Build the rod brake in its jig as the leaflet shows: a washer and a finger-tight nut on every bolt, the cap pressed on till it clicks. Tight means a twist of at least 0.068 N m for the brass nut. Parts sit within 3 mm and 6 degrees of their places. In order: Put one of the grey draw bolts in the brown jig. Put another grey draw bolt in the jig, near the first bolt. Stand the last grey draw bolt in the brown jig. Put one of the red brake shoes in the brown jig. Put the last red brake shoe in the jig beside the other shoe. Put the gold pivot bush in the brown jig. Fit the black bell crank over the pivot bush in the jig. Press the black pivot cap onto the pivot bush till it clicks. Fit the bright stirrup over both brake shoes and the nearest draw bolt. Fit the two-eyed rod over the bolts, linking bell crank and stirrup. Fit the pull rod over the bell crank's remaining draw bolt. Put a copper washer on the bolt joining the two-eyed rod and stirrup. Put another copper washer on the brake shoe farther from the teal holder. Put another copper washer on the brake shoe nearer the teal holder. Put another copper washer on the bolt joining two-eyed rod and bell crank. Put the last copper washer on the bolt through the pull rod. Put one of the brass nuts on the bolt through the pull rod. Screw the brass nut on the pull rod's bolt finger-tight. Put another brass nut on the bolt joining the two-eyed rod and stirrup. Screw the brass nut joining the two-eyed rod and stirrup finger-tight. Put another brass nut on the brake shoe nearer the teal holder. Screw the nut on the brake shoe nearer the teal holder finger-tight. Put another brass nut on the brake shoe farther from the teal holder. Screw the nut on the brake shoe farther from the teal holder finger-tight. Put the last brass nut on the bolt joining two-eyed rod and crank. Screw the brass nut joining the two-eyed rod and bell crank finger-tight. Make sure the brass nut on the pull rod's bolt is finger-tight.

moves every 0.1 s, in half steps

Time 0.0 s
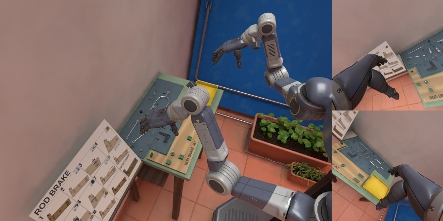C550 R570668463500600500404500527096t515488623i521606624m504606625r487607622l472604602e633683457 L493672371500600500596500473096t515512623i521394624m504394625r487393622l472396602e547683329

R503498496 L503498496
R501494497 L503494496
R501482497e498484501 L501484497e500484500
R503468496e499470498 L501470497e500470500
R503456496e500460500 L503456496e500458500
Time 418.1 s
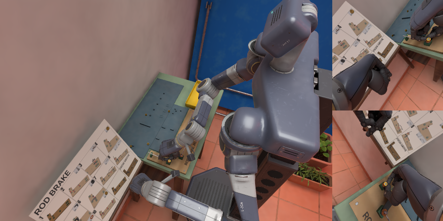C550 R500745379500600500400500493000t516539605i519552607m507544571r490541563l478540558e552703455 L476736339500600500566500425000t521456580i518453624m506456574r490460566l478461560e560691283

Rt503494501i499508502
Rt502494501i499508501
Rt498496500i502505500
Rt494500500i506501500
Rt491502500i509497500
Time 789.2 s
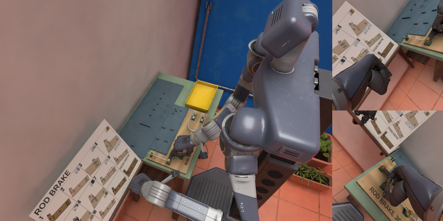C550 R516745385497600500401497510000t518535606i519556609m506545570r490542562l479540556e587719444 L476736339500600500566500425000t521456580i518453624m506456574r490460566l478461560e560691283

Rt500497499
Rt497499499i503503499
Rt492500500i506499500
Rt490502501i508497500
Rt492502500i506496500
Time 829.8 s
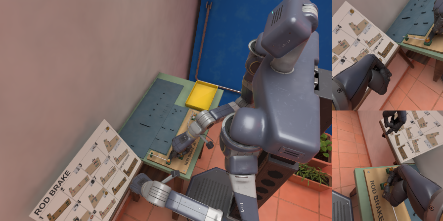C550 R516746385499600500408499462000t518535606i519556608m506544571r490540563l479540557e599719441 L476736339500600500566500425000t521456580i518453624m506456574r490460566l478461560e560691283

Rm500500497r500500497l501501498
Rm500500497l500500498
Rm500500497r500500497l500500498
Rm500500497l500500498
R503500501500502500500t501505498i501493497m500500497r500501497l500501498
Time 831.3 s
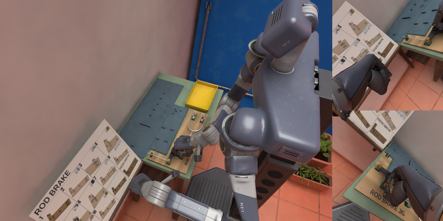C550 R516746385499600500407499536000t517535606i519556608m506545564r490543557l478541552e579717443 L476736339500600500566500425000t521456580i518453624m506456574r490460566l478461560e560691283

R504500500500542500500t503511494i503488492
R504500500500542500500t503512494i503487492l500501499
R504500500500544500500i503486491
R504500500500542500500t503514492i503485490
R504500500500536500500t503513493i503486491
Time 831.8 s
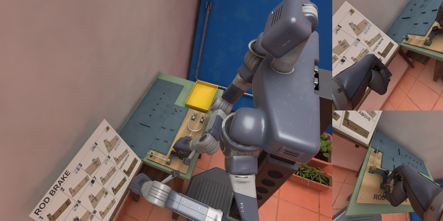C550 R517746385499600500425499567000t516535606i519556609m506545563r490543556l478542551e568714437 L476736339500600500566500425000t521456580i518453624m506456574r490460566l478461560e560691283

R502498499497532499500t503511494i502488492m500501499
R501498497497528499500t503513493i502486491e508500464
R501498497498526501500t504514492i503485490e537510449
R501498497501524502500t504516491i502483488e546510445
R502500499500522500500t505516491e541504448
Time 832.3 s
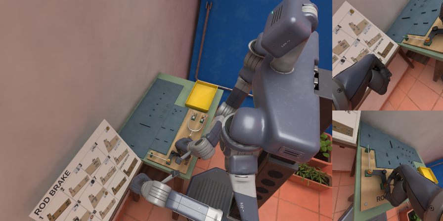C550 R517746385500600500448500586001t515535606i519556609m506546562r490543556l478542551e572715426 L476736339500600500566500425000t521456580i518453624m506456574r490460566l478461560e560691283

R503500501500518500500e532500458
R503500501501510502500i504484489
hold
hold
R502500499
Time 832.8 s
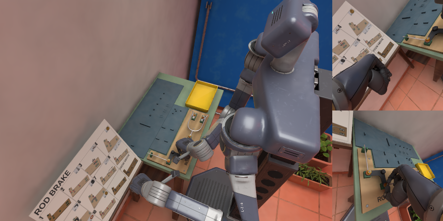C550 R517746385499600500454500589001t516535606i518556609m506546562r490543556l478542551e577715420 L476736339500600500566500425000t521456580i518453624m506456574r490460566l478461560e560691283

hold
Rt503510495i502490494
Rt500502499i500498499
Rt500499500i500501500
Rt500497500i500503500
Rt500495502i499504500
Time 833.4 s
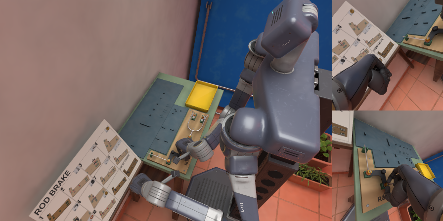C550 R517746385499600500454500589003t515534606i518558609m506546562r490543556l478542551e576715420 L476736339500600500566500425000t521456580i518453624m506456574r490460566l478461560e560691283

Rt500494500i499507499m500499502r500499501l500499501
Rt501497500i499506499m500498506r500498504l500500503
Rt502500499i500503499m500498507l500499504
Rm500499507r500499507l501497504
Rm500500506r500499505l501498505
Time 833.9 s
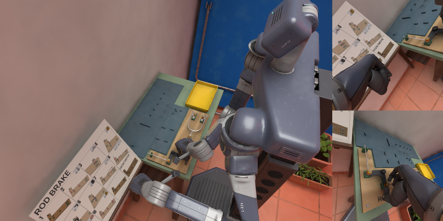C550 R517746385499600500454500589009t517530606i518564608m506543569r490541561l478540555e576715420 L476736339500600500566500425000t521456580i518453624m506456574r490460566l478461560e560691283

Rr500500504
Rm500500503r500500502
Rr500500502l500500502
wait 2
R503500501500490500500
R503500501500478500500
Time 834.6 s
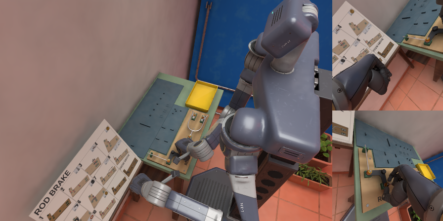C550 R517746385499600500451500587008t517530606i518564608m506543574r490540566l478539560e577715421 L476736339500600500566500425000t521456580i518453624m506456574r490460566l478461560e560691283

R501498502500464500500
R501498502500452500500
R501500502500446500500
R501500502500444500500
R502500499500442500500
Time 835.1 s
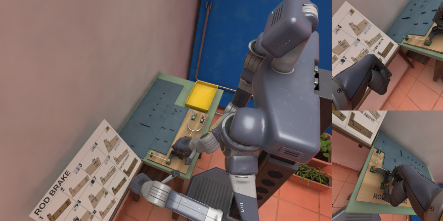C550 R516746385500600500418500558008t517530606i518564608m506543574r490540566l478539560e584718430 L476736339500600500566500425000t521456580i518453624m506456574r490460566l478461560e560691283

R502498499498442501500
R500500500498442501500
R499500503500444500500
R501500502500444500500
R501500502500442500500
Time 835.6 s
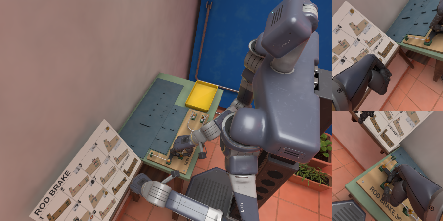C550 R516746385500600500400500506008t517530606i518564607m506543574r490540566l478539560e594719438 L476736339500600500566500425000t521456580i518453624m506456574r490460566l478461560e560691283

R501500502500444500500
R501498502498448501500
R501498502498456501500
R503498501500466500500
R503500501500476500500
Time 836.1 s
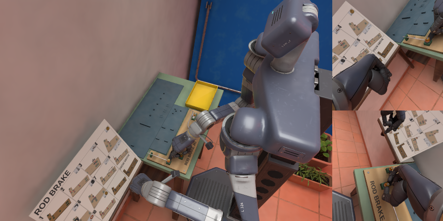C550 R516746385501600500407501463008t517530606i518564607m506543574r490540566l478539560e599719440 L476736339500600500566500425000t521456580i518453624m506456574r490460566l478461560e560691283

R501500502500484500500t500504500i500496500
Rt500505500
Ri500495500
Ri500495500
Rt500497500
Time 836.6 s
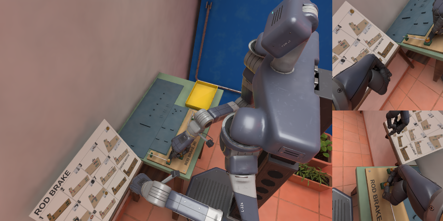C550 R516746385501600500410501456002t517534606i518559608m507543574r490540566l478539560e599719440 L476736339500600500566500425000t521456580i518453624m506456574r490460566l478461560e560691283

Ri500495500
Rt500499499i500499499
Rt501503498i501497498m500500498r500500498l501500498
Rt501505498i501497497m500500497r500500497l501500497
Rm500500497
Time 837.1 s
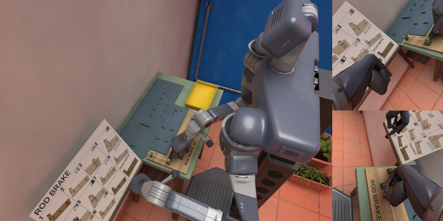C550 R516746385501600500410501456000t518535605i519556607m507543572r490540564l479539558e599719440 L476736339500600500566500425000t521456580i518453624m506456574r490460566l478461560e560691283

Rt500504499i500496498m500500497r500500497l501500497
Rm500500497r500500497
Rm500500497l500500498
Ri501495498m500500497r500500497l500500498
Rm500500497l500500498
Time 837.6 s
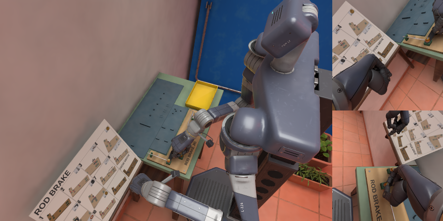C550 R516746385501600500410501456000t518535605i519556608m507543567r491540560l479539554e599719440 L476736339500600500566500425000t521456580i518453624m506456574r490460566l478461560e560691283

R503498501500502500500t500505498i501494497m500500497r499501497l500501498
R504500500500516500500t501510496i502489494m500501498
R504500500501532502500t502514492i503485490m500501498l500501499
R505500502500538500500t502514492r500501499l500501499
R505500502500540500500t503515492i504484490m500501498
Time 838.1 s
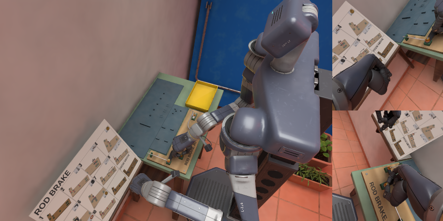C550 R516746385501600500403501474000t517536605i519556608m507544564r490541558l478541552e598719440 L476736339500600500566500425000t521456580i518453624m506456574r490460566l478461560e560691283

R505500502500540500500r500501499l500501499
R503500503500540500500r500501499
R505500502500540500500
R504500500500540500500
R504502500502538499500
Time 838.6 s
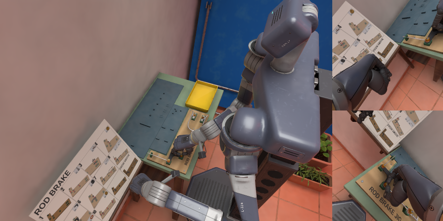C550 R516745386500600500401501516000t515536606i518556608m507545563r490542557l478542551e593719438 L476736339500600500566500425000t521456580i518453624m506456574r490460566l478461560e560691283

R504502498502538499500
R504502498500540500500
R504500498500536500500
R504500498500522500500
hold
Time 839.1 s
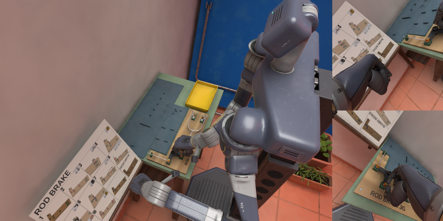C550 R517745386500600500410500544000t515536606i519555608m507545563r490542557l478542551e587719434 L476736339500600500566500425000t521456580i518453624m506456574r490460566l478461560e560691283

R501500497500500500500
hold
R503498501500500500500
Rt506516491r500501499
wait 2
R503498501
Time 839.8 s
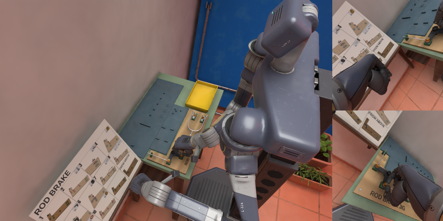C550 R517745386501600500410500544000t515536606i519555608m507545563r490543556l478542551e587719433 L476736339500600500566500425000t521456580i518453624m506456574r490460566l478461560e560691283

R503500501500500500500
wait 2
Rt505515491i503486491
Rt502508496i501493496
Rt500499500i500500501
Rt500498500i500502500
Rt500497501i500503500
Rt500496500i499504499
R503498501t501494501i499507500m500499503r500498502l500499502
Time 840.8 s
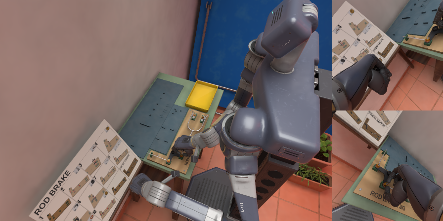C550 R517745386501600500410501544003t516533607i519557608m507545563r490543556l478542551e587719433 L476736339500600500566500425000t521456580i518453624m506456574r490460566l478461560e560691283

Rt501497500i499506500m500499506r500499504l501498503
Rr500497505l501498506
Rm500500506r500499506
Rt501501500m500500506l500500503
Rr500500504l500500502
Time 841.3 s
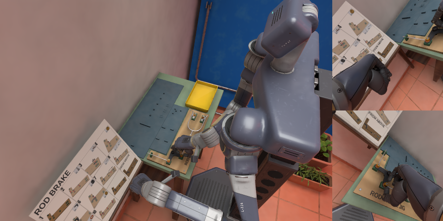C550 R517745386501600500410501544009t517530607i518564608m507544571r490540563l479539557e587719433 L476736339500600500566500425000t521456580i518453624m506456574r490460566l478461560e560691283

Rl500500502
Rr500500502
hold
hold
R502492499
R500484496500498500500
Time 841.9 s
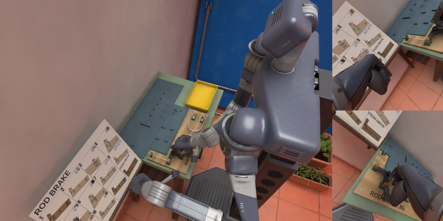C550 R517744386501600500410501544008t518530607i518564608m507544574r490540566l479539559e586719433 L476736339500600500566500425000t521456580i518453624m506456574r490460566l478461560e560691283

R501478497
R502478499
R503486501
R503494501
hold
hold
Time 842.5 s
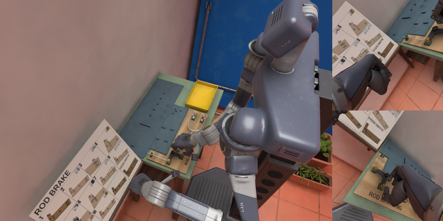C550 R516741386501600500410501544008t518530607i518564608m507544574r490540566l479539559e585718432 L476736339500600500566500425000t521456580i518453624m506456574r490460566l478461560e560691283

R497500499500488500500
R494500496500474500500
R487498495498458501500
R481498491499442503500
R478498490501434502500
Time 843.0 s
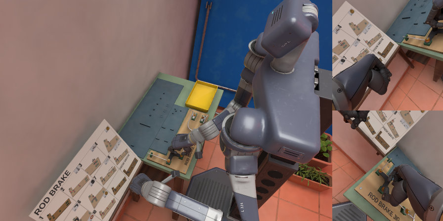C550 R513741384501600500401501514008t518530607i518564608m507544574r490540566l479539559e588719435 L476736339500600500566500425000t521456580i518453624m506456574r490460566l478461560e560691283

R476498489500430500500
R476498489498430501500
R476498491498430501500
R476498491498430501500
R476498491498432501500
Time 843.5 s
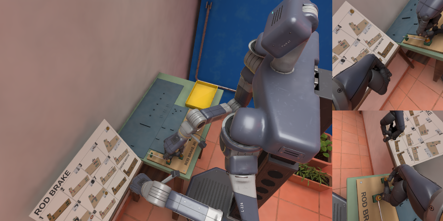C550 R507741381501600501410501456008t518530607i518564608m507544574r490540566l479539559e586719436 L476736339500600500566500425000t521456580i518453624m506456574r490460566l478461560e560691283

R479498492499442503500
R482500493499452503500
R483504492498470501500
R486506493500486500500
R495504498500494500500
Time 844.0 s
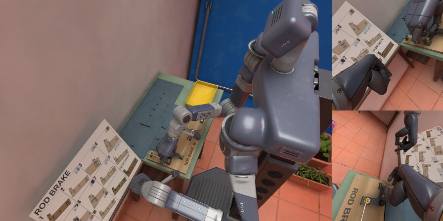C550 R501741378500600500437500422008t518530607i518564608m507544574r490540566l479539559e578717434 L476736339500600500566500425000t521456580i518453624m506456574r490460566l478461560e560691283

R500502500
R503500501
hold
hold
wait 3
R503508501
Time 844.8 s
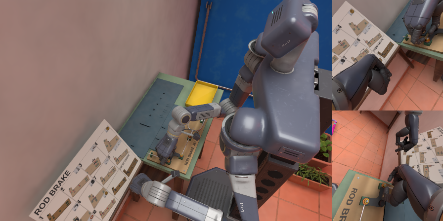C550 R500742378500600500439500421008t518530607i518564608m507544574r490540566l479539559e578717434 L476736339500600500566500425000t521456580i518453624m506456574r490460566l478461560e560691283

R503518501
R503518501500502500500
R503514501t500504500i501496500
Rt500505500i501495500
Ri501495500
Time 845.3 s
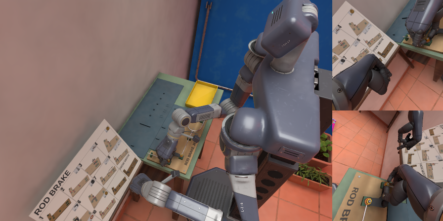C550 R500746378500600500438500422004t518533607i518561608m507544574r490540566l479539559e579718434 L476736339500600500566500425000t521456580i518453624m506456574r490460566l478461560e560691283

Ri500495500
Rt500497500i500495500
Rt500496499i500495500
Rt500500499i500499499
R503500501t501504498i501497497m500500498r500500498l500500498
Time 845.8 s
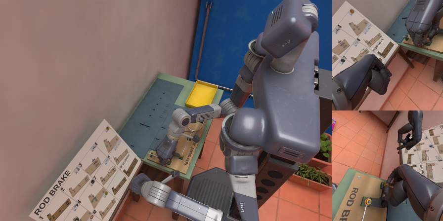C550 R500746378500600500438500422003t517532606i518556609m507544574r490540566l479539559e579718434 L476736339500600500566500425000t521456580i518453624m506456574r490460566l478461560e560691283

Rt501505498i501497497m500500497r500500497l501500497
Rt500505498i501496498
Ri501495498m500500497r500500497l501501498
Rm500500497r500500497l500500498
Rm500500497l500500498
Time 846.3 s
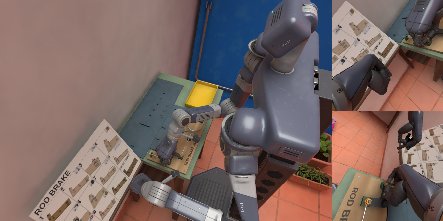C550 R500746378500600500438500422000t518535606i519556608m507544569r490540561l479540556e579718434 L476736339500600500566500425000t521456580i518453624m506456574r490460566l478461560e560691283

Rm500500497r500500497l500500498
Rm500500497l500501498
R503500501500502500500t501505498i501494497m500500497r500501497l500501498
R503500501500516500500t501510495i502489493r499501499
R503500501500532500500t502514492i503485490m500501498r499501499l500501499
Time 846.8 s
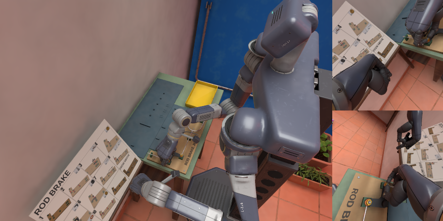C550 R500746378500600500436500423000t518535606i519556608m507544565r490541558l479541553e580718434 L476736339500600500566500425000t521456580i518453624m506456574r490460566l478461560e560691283

R503500503500538500500t502515492r499501499l500501499
R503500503500540500500t503516492i504484490
R503500503500540500500m500500499r500501499l500500499
R503500503500540500500r500501499
R503500503500540500500
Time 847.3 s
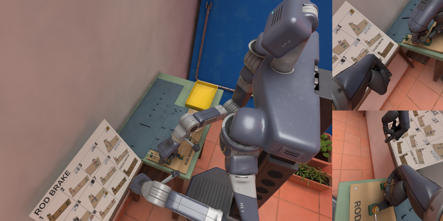C550 R500745378500600500411500454000t516535606i519556608m507545563r490542557l478542551e583718434 L476736339500600500566500425000t521456580i518453624m506456574r490460566l478461560e560691283

R503500503500540500500
R505500502500540500500
R505500502502540499500
R504500500502540499500
R504500500500536500500
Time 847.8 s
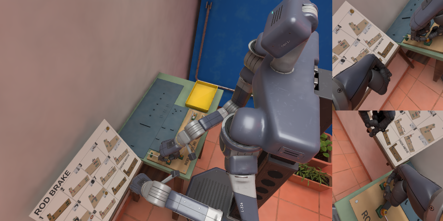C550 R500745379500600500401500487000t516535606i519556608m507545563r490542556l478542551e582718432 L476736339500600500566500425000t521456580i518453624m506456574r490460566l478461560e560691283

R504500498500522500500
R504500498500508500500
hold
hold
Rt503508496i502492495
Rt500500501i500499500
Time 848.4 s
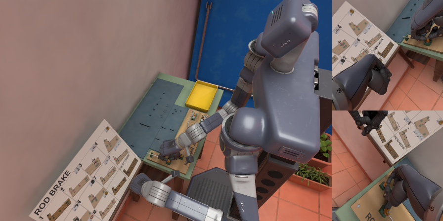C550 R501745379500600500400500501000t515535606i519555608m507545563r490542556l478542551e581718431 L476736339500600500566500425000t521456580i518453624m506456574r490460566l478461560e560691283

Rt500498500i500501500
Rt500497501i499503500
Rt500496500i499504500
R502500499t501494500i499508499m500499503r500499502l500499501
Rt501497499m500499506r500499504l500499504
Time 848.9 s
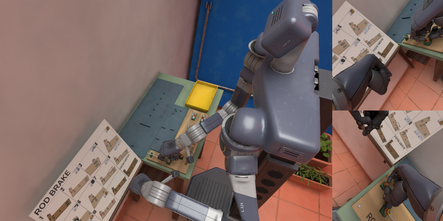C550 R501746378500600500400500501005t515532607i518559608m507545563r490542556l478542551e581718431 L476736339500600500566500425000t521456580i518453624m506456574r490460566l478461560e560691283

Rt502500500i500504500l500499503
Rm499500506r500499507l501499505
Rt501501500i500499500m499500506r500499505l501499504
Rr500499505l501499504
Rr500500502
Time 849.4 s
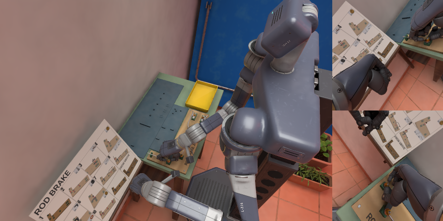C550 R501746378500600500400500501008t517530606i518564608m506543573r490540565l479539558e581718431 L476736339500600500566500425000t521456580i518453624m506456574r490460566l478461560e560691283

hold
Rl500500501
hold
R503494501
R503484501
R503478501
R503474501
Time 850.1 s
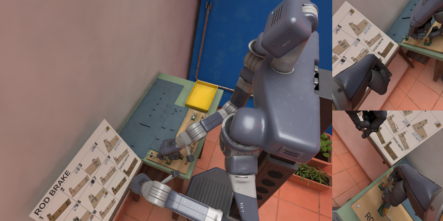C550 R501743378500600500400500501008t517530606i518564608m506543574r490540566l478539560e580718431 L476736339500600500566500425000t521456580i518453624m506456574r490460566l478461560e560691283

R503480501
R503490501
hold
hold
hold
R504478505t499492501i499508500
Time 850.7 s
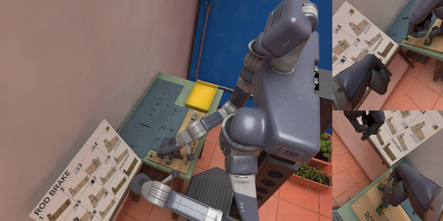C550 R501740378500600500400500501008t517530606i518564608m506543574r490540566l478539560e580717430 L476736339500600500566500425000t521456580i518453624m506456574r490460566l478461560e560691283

R506456515t498483503i497516502
R515446541t497482509i498517507
R527448569t497486508
R537458597500498500500i499506505
R543470615i500503502
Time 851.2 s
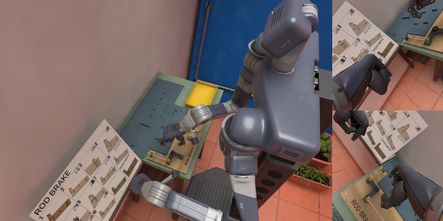C550 R505729389500600500400500500037t514511615i515582615m506544574r490540566l478539560e585719434 L476736339500600500566500425000t521456580i518453624m506456574r490460566l478461560e560691283

R545476620
R545476620t501500500
R545476620502498499500
R545476620t501500500
R545476620
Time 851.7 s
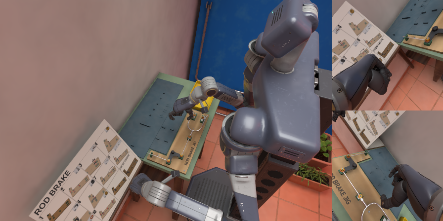C550 R518721426500600500400500499040t515509616i515584616m506544574r490540566l478539560e602719439 L476736339500600500566500425000t521456580i518453624m506456574r490460566l478461560e560691283

R543476621500498500500
R543476621
R543476615
R538478599
R531482582
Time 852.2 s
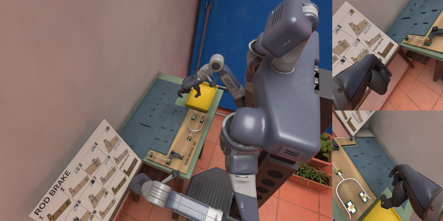C550 R529715457499600500400499498040t515509616i515584616m506544574r490540566l478539560e600719435 L476736339500600500566500425000t521456580i518453624m506456574r490460566l478461560e560691283

R522488560
R514492538
R508496518
hold
R502500499500498500500
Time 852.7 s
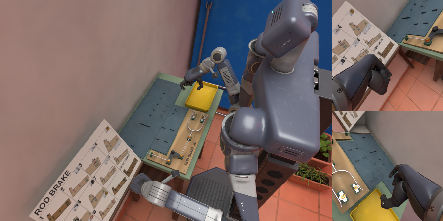C550 R532713467500600500400500498040t515509616i515584616m506544574r490540566l478539560e593719436 L476736339500600500566500425000t521456580i518453624m506456574r490460566l478461560e560691283

R502500499
hold
hold
hold
hold
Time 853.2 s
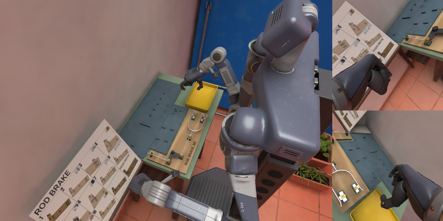C550 R532713466500600500400500497040t515509616i515584616m506544574r490540566l478539560e593719436 L476736339500600500566500425000t521456580i518453624m506456574r490460566l478461560e560691283

hold
hold
hold
hold
hold
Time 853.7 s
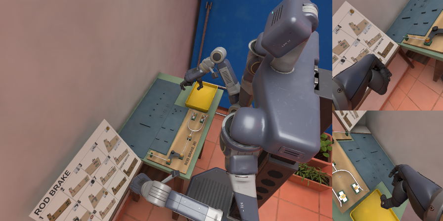C550 R532713466500600500400500497040t515509616i515584616m506544574r490540566l478539560e593719436 L476736339500600500566500425000t521456580i518453624m506456574r490460566l478461560e560691283

done
